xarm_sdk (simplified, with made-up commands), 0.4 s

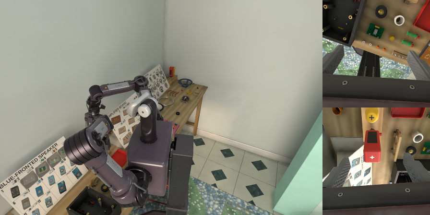R 476 -258 1088, 5 25 -97, -98 19 0, 92. L 308 -20 1130, 0 0 -100, 0 -100 0, 110. Base. Camera -87 655 1964, 11 -82 -57, -99 -15 3
right.set_servo_cartesian([476.4, -257.7, 1087.9, -179.8, 14.6, -100.7])
right.set_gripper_position(711)
left.set_servo_cartesian([308.1, -20.0, 1129.6, -179.9, 0.2, 0.0])
left.set_gripper_position(850)
base.move(0.0, 0.0, 0.0)

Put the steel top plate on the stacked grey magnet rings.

right.set_servo_cartesian([515.9, -314.2, 1059.0, -179.9, 11.0, -99.3])
left.set_servo_cartesian([307.6, -20.2, 1129.8, -179.8, 0.1, 0.0])
